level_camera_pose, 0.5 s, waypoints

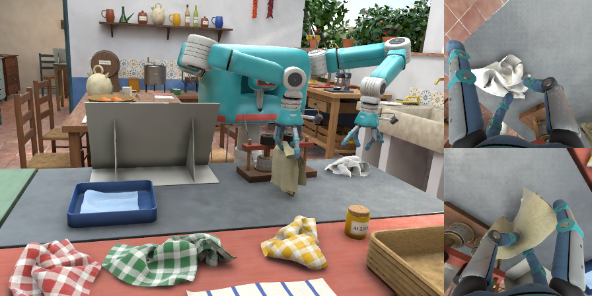R 214 302 1133, 0 100 0, -97 0 -22, 0, tips 0 -5 120, 75 0 122, 0 7 120, -75 0 122. L 531 335 1343, -1 100 3, 42 3 -90, 27, tips 0 20 123, 95 0 110, 0 -20 123, -96 0 109. Base. Camera 452, 1 26 96, 100 -4 0
R554575533500600500403500478000t500500500i500500500m500500500r500500500 L633584586499600503542503410027t500500500i500500500m500500500r500500500 B500500500

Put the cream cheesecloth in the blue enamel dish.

R515569518499600500403499476000t500521483i501500500m500469472 Lt500501500i502500498
